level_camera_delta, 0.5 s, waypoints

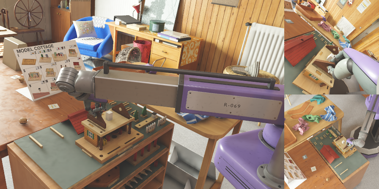R -137 518 849, 6 100 6, 65 -9 76, 3, tips 17 49 118, 24 67 124, 6 67 124, -9 31 78, -18 32 70. Base. Camera 692, 5 43 90, 99 -10 0

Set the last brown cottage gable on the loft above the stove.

R500513499499501502497t502515491i499495499m500495499r500500499l500500501 B500500500
